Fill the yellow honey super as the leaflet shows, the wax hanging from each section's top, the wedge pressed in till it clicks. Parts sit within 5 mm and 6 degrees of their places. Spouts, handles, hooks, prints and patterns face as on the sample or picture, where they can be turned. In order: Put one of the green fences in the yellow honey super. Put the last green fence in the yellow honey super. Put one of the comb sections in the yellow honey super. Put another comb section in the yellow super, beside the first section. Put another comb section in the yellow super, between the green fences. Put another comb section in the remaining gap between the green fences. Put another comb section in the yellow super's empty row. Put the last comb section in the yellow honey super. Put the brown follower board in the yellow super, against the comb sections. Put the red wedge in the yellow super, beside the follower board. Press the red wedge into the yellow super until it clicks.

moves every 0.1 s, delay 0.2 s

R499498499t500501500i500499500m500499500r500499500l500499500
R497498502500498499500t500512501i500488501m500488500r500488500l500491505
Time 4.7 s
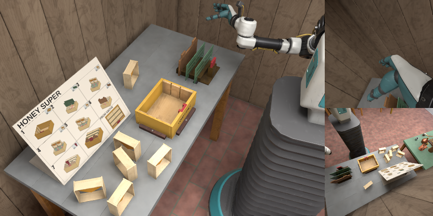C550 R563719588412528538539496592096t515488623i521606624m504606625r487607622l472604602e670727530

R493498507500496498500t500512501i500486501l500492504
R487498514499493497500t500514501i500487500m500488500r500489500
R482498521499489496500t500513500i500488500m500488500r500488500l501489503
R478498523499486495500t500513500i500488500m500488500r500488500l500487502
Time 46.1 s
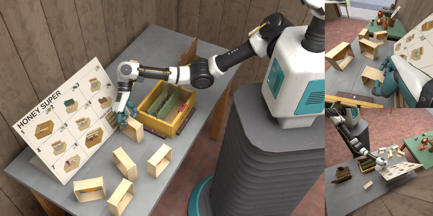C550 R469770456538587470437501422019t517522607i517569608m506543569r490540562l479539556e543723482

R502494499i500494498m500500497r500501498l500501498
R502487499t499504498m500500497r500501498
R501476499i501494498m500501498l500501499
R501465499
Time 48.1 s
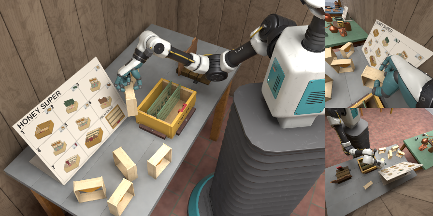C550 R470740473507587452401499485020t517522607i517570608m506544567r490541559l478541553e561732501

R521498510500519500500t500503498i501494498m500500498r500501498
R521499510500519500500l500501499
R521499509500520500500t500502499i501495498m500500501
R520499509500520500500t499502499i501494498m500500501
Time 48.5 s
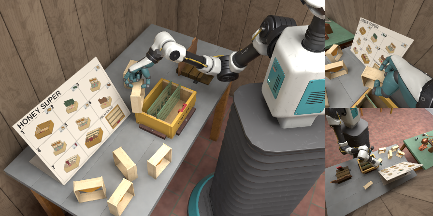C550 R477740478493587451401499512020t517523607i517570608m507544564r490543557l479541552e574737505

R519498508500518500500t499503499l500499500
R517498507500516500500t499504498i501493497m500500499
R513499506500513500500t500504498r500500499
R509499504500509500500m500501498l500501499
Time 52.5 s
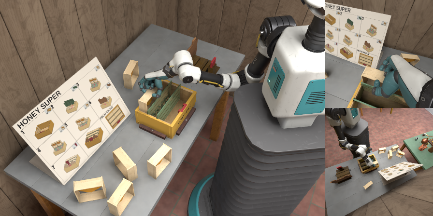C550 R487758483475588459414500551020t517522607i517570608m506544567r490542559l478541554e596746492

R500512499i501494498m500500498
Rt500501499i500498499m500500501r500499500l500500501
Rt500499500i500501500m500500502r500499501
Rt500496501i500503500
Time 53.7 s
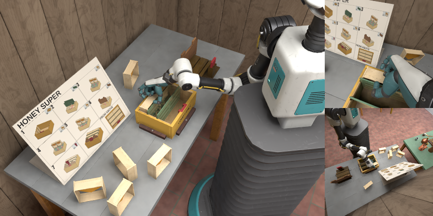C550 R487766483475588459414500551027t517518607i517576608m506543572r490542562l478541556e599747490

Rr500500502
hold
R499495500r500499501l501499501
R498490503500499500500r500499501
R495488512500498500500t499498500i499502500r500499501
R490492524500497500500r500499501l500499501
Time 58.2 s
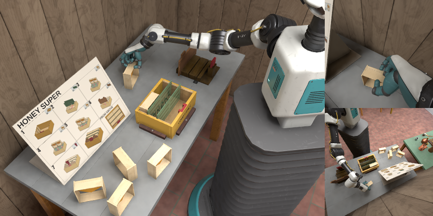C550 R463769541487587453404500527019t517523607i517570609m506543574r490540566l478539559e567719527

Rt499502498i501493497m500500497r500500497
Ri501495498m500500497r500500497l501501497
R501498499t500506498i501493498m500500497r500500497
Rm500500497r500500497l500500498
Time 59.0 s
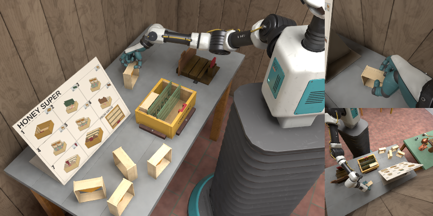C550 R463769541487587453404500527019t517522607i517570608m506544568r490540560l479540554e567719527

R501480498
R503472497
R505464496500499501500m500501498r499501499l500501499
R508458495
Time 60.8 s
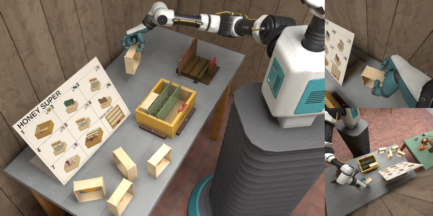C550 R467740538487587453403499525020t517522607i517570608m506545563r490543556l478542551e577707541

B504549468
B505558463
B506563460
B507563459
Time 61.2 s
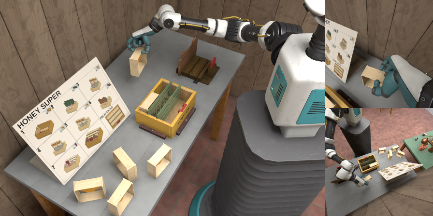C550 R475740532484587454405499531020t517522607i517570608m506545563r490543556l478542551e585707529

B507562459
B506558462
B505551467
B503541473
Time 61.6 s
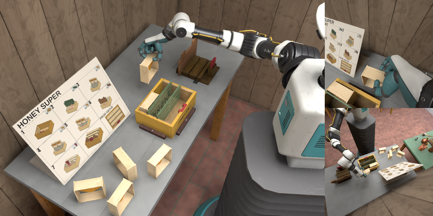C550 R489739520478587456410499543020t517522607i517570608m506545563r490543556l478542551e597707504

B502530480
B501516489
hold
hold
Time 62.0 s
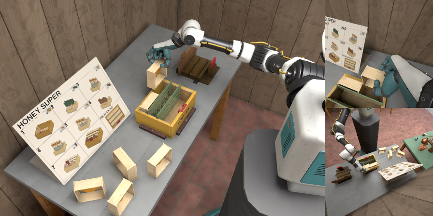C550 R497739511475587458413499550020t517522607i517570608m506545563r490543556l478542551e604707486

hold
hold
hold
hold
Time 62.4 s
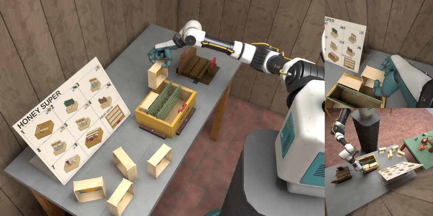C550 R497740513475587458414499551020t517522607i517570608m506545563r490543556l478542551e604707485

hold
hold
hold
hold
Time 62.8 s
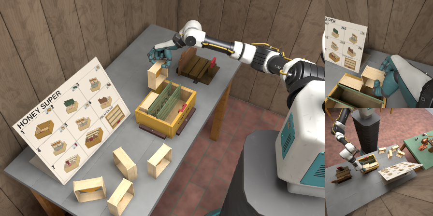C550 R497740511475587458414499551020t517522607i517570608m506545563r490543556l478542551e604707485

hold
R504498493
R508498488500499501500
R510498486
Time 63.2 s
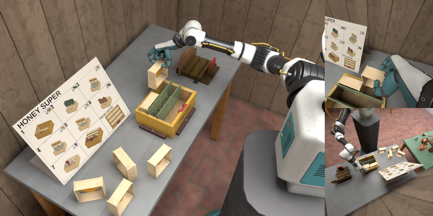C550 R497740512475587458414499551020t517522607i517570608m506545563r490543556l478542551e604707485

R509498488500499501500
R506498492
R502498496500499500500
R500498498
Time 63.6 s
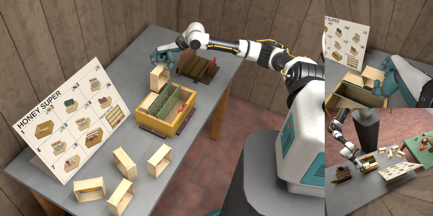C550 R500740507474587458413498550020t517522607i517570608m506545563r490543556l478542551e610703488

hold
hold
hold
hold
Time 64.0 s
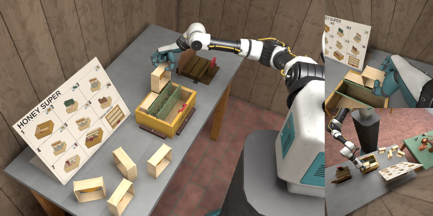C550 R501740507475587458413498549020t517522607i517570608m506545563r490543556l478542551e611702488

R500502501
R499506502500499499500
R499510500
R500511497
R501512497
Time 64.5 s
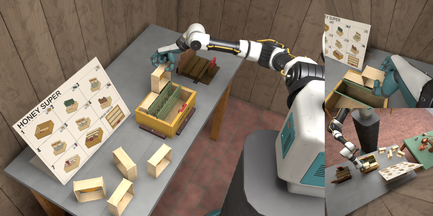C550 R501742507475587457412499548020t517522607i517570608m506545563r490543556l478542551e610703487

R502512497t499506497
R501511498
R501510498
R500505499
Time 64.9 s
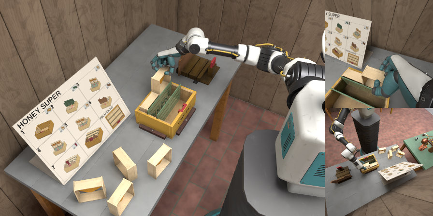C550 R501747507476587457412499548020t517523607i517570608m506545563r490543556l478542551e610707485

hold
hold
hold
R500506498
R500514498
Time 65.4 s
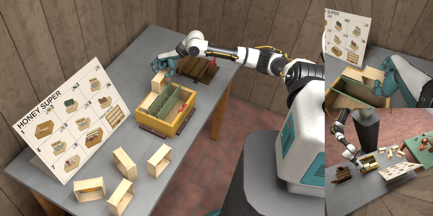C550 R501749507476587457412499548020t517523607i517570608m506545563r490543556l478542551e609709484

R500523499
R500526499
R500526499
R501522499
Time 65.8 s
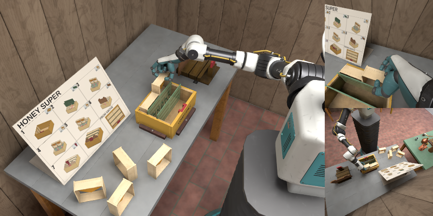C550 R501756507476587457412499548020t517523607i517570608m506545563r490543556l478542551e608712482

R501516499
R501511498t500504498i501494498
R500505498t500501499i500498499
Rt500499500i500501500
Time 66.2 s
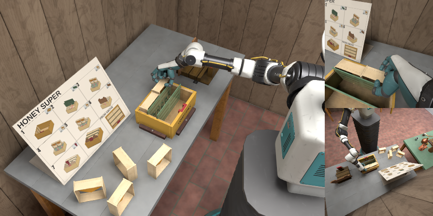C550 R501765507476587457412499548020t517523607i517570608m506545563r490543556l478542551e606717478

Rt500496500i500503500
Rt499495501i500505500
Rt499497500i499504500m500499504r500498503l501499503
Rt500499500m500498507r500499503l500499503
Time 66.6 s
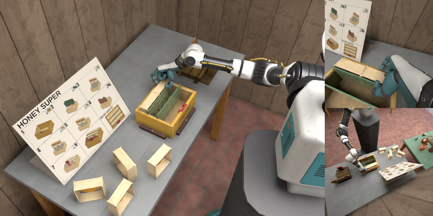C550 R501766507476587457412499548023t517520607i517572608m506545563r490543556l478542551e605718477

Rm500499508r500498506l501498506
Rm500500506r500499504l500499504
Rm500501504l500500503
Rr500500502l500500502
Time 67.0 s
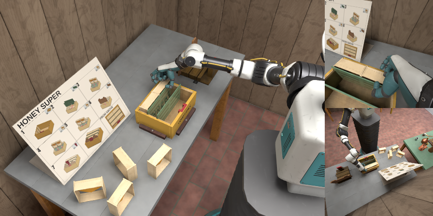C550 R501766507476587457412499548026t516518607i516575608m506543571r490541562l478540556e605718477

Rm500500502r500500502
Rr500500502
Rr500500502l501500501
R500495497500499500500
R499490494500498500500
R495488485500495500500t500499500i500502499r500499501l500499501
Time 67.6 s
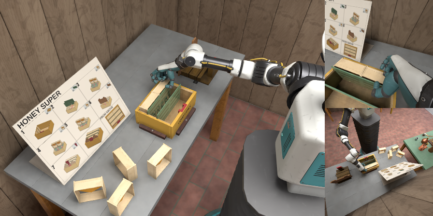C550 R501766507476587457412499548026t517518607i516575608m506543574r490541564l478540558e605718477

R490492471500491500500
R484496458500486500500
R481498450500483500500
R479498446500481500500
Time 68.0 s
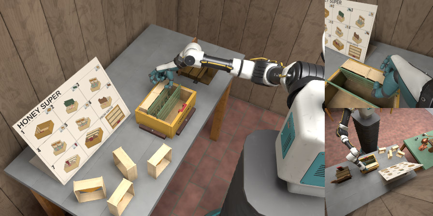C550 R499763501479587456409499542027t517518607i516576607m506543574r490540566l479539560e604719477

R479498445500481500500
R479498444500481500500
R479498444500481500500
R480498444500481500500
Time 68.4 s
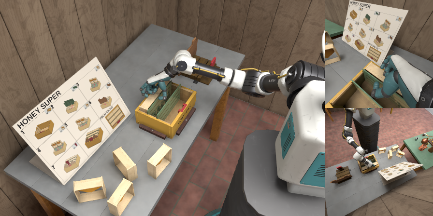C550 R491763481490587452402499519028t517517607i516577607m506543574r490540566l478539560e594726468

R480498444501481500500
R480499445501481500500
R479498444500481500500
R480498445500481500500
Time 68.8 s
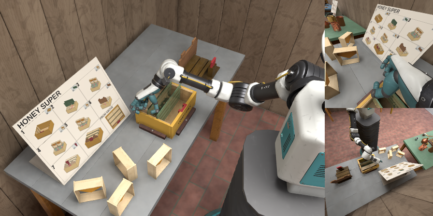C550 R484763459503587451400499493028t517517607i516577607m506543574r490540566l478539560e580731455

R480498444500481500500
R480498444500481500500
R480498444500481500500
R482498449501483500500
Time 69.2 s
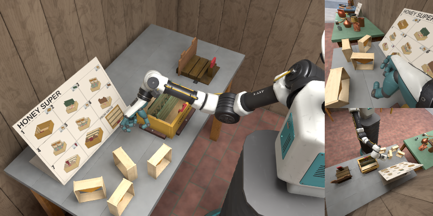C550 R476763437516587454406499467028t517517607i516577607m506543574r490540566l478539560e565730440

R484498454501485500500
R488498464500488500500
R492500475500492501500
R496501486500495501500
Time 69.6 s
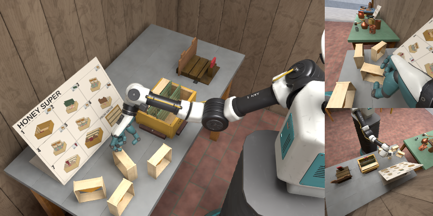C550 R469763416527587459417500445028t517517607i516577607m506543574r490540566l478539560e551722427

hold
R500498497
hold
hold
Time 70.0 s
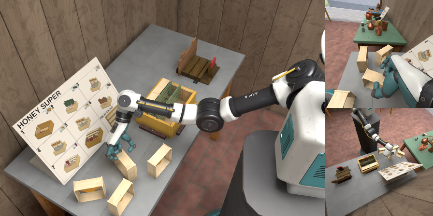C550 R466764410530587462422499438028t517517607i516577607m506543574r490540566l478539560e546718424

hold
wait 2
R501504500
R502509500501500500500
R502512499
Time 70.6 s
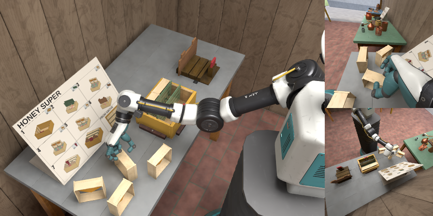C550 R466764409530587461422499438028t517517607i516577607m506543574r490540566l478539560e546718423

R501511498
R501507499
hold
hold
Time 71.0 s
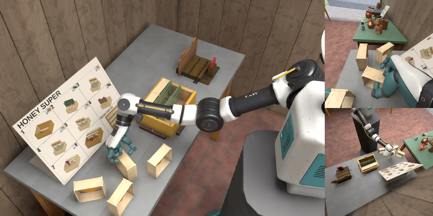C550 R466769410530588462422500438028t517517607i516577607m506543574r490540566l478539560e545717423

R501498499t500505500i500494501
Rt501513500i501488501
Ri501488500
Rt500506500i500497500
Rt500497498i501497497m500500499
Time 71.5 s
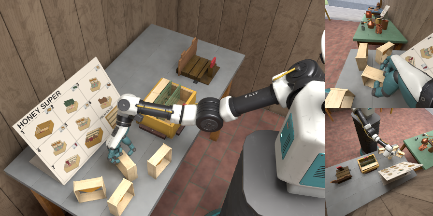C550 R466770410530588462422500438020t517523607i517571608m506543574r490540566l478539560e545717423

Rt499500497i501495496m500500497r500500498l501501498
Rt499503498i501493497r500500497
Rt500505499i501495499m500500497r500500497l501500497
Rt501506498i501493498m500500497r500500497l501500497
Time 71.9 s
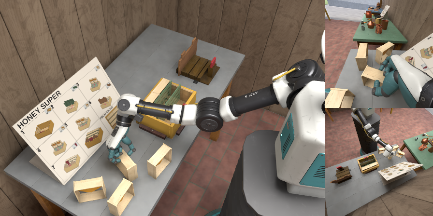C550 R466770410530588462422500438020t517521607i517569607m506543573r490540566l479539559e545717423

Ri501492498m500500497r500500497
Rt500506498m500500497r500500497l500500498
Rm500500497r500500497l500500498
R501495499
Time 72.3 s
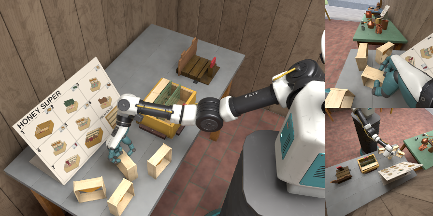C550 R466769410530588462422500438019t517522607i517569608m506543569r490540562l479540556e545717423

R501488499m500500497r500501497l500501498
R501477499
R501466499
R501457499500501500500m500501498r499501499l500501499
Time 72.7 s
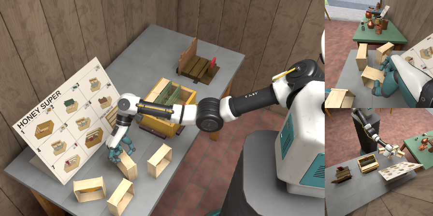C550 R466768410530588462421500438019t517522607i517569608m507543566r490540558l479540553e546717423

R502449501
R505447508500504499500
R510451519500509499500r500502499l500501499
R515463528499514500500
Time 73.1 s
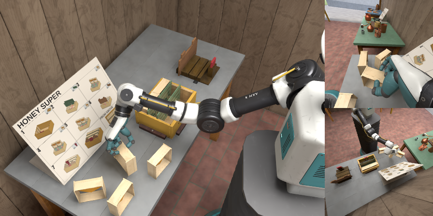C550 R467750410529588462421500439020t517522607i517569608m507544563r490541557l478541552e546718424

R519478535499518500500
R521490538499519500500
R521496539500519500500
R521498538500519500500
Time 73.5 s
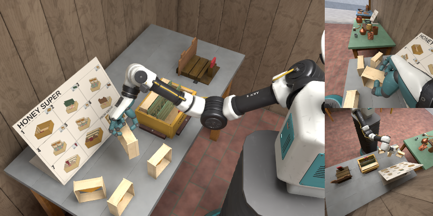C550 R471738420522588457412499453020t517522607i517569608m507544563r490543556l478542551e552723431

R521499537499519500500
R521499538499520500500
R521499539500520500500
R520498538500519500500
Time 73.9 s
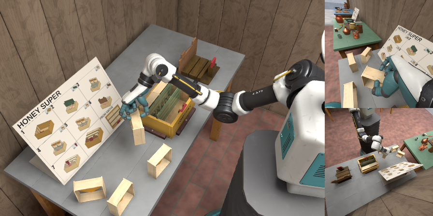C550 R480737438508587452402499482020t517522607i517569608m507544563r490543556l478542551e571730448

R521498538500519500500
R521498537500520500500
R521499537500520500500
R520499536500519500500
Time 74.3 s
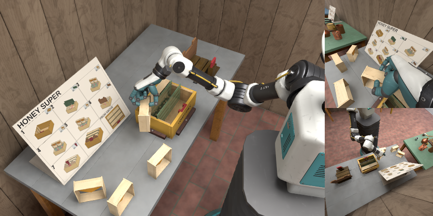C550 R486737452496587451400499506020t517522607i517569608m507544563r490543556l478542551e583730458

R520499537500519500500
R518498533500517501500
R516498529500516501500
R512501521500512500500
